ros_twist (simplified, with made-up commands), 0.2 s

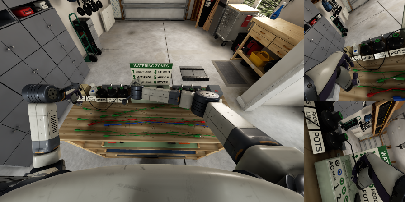R 643 90 979, 44 -29 -85, 79 58 21, 0, tips 18 42 106, 19 51 107, 7 45 62, -10 43 56, -22 42 50. L 481 409 1049, 4 -10 -99, -93 -37 0, 10, tips 17 -29 107, 17 -65 108, 6 -43 74, -10 -40 66, -22 -39 60. Base. Head 0 53. Camera 124 0 1523, 60 0 -80, 0 -100 0

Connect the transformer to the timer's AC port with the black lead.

right_twist: {linear: {x: 0.016, y: -0.032, z: -0.025}, angular: {x: -0.55, y: -0.20, z: 0.36}}
right_gripper: {position: 0.000}
right_thumb: {thumb_x: 0.000, thumb_y: 0.000, thumb_z: 0.000}
right_index: {index_x: 0.000, index_y: 0.000, index_z: 0.000}
right_middle: {middle_x: 0.000, middle_y: 0.000, middle_z: 0.000}
right_ring: {ring_x: 0.000, ring_y: 0.000, ring_z: 0.000}
right_little: {little_x: 0.000, little_y: 0.000, little_z: 0.000}
left_twist: {linear: {x: 0.000, y: 0.000, z: 0.000}, angular: {x: 0.00, y: 0.00, z: 0.00}}
left_gripper: {position: 0.011}
left_thumb: {thumb_x: 0.000, thumb_y: 0.000, thumb_z: 0.000}
left_index: {index_x: 0.000, index_y: 0.000, index_z: 0.000}
left_middle: {middle_x: 0.000, middle_y: 0.000, middle_z: 0.000}
left_ring: {ring_x: 0.000, ring_y: 0.000, ring_z: 0.000}
left_little: {little_x: 0.000, little_y: 0.000, little_z: 0.000}
cmd_vel: {linear: {x: 0.000, y: 0.000}, angular: {z: 0.00}}
head: {pan: 0.00, tilt: 0.00}
